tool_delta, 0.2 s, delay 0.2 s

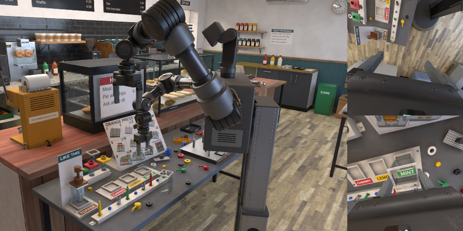R -157 710 1579, 0 100 -1, 61 1 79, 61. L -173 292 1109, 0 100 0, 80 0 -59, 110. Base. Camera 856, 1 29 96, 100 -3 0

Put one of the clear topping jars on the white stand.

R498500507500500500496 L500500500 B500500500
